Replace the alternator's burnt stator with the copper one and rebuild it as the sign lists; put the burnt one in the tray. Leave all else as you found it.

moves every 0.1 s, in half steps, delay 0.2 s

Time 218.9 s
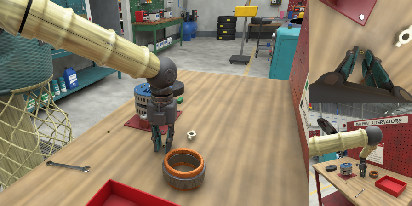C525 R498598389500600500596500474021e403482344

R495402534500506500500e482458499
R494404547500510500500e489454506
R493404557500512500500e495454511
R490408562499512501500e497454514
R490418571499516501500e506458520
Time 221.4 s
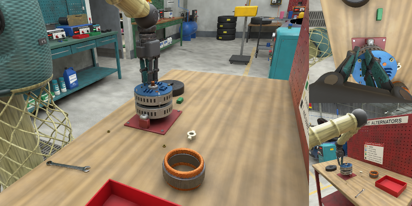C525 R487568456500600500572500430014e422455371

hold
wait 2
R496500504500458500500
R492500506500416500500e498522484
R489500506500398500500e497528480
R487500504501392501500e497526480
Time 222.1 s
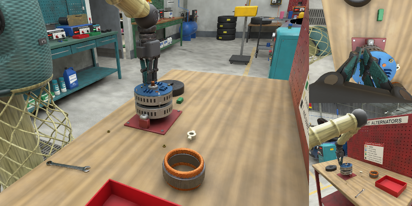C525 R487568456501600500585499447009e422457370

R487500502500390503500e497522483
R489500500499394501500e495524482
R489500497500396500500e494526480
R490500496501394501500e493524479
R491500494500394503500e494522483
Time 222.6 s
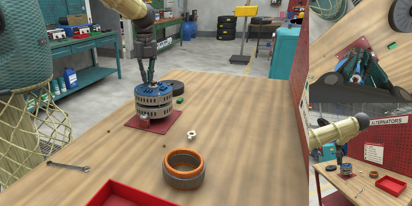C525 R484568456501600500591499540009e421463365

R493500493500398503500e493522482
R494500494501412501500e494518486
R497500497500450500500e496510490
R499500501500496500508
R502500507500548500500
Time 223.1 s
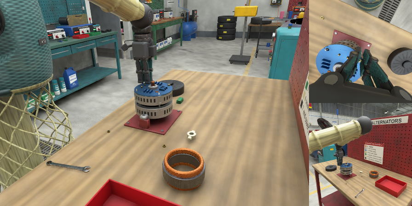C525 R483568454500600501531499595009e419467362

R503500508500584500500e507484515
R506500508500600500500e507484515
R509500508500604500500e509484517
R510500507500604500500e507480518
R509500506500604500500e506478517
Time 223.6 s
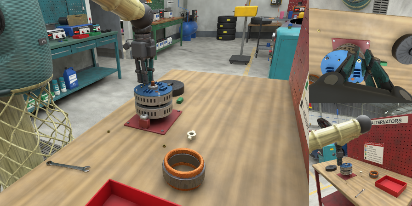C525 R483568456500600500576500564017e421464365

R507500504501604499500e503476517
R510500501501606499500e503478517
R510500498500604500500e503478517
R510500496500602500500e502478516
R508500497500586500500e500482511
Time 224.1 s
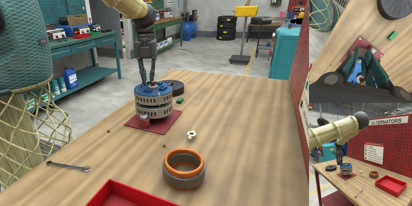C525 R486568456500600500598500482017e421459369

R503500497500546500500
R500500500500498500489
R494500503500448500500
R492500506500412500500e498522484
R489500506500398500500e498528479
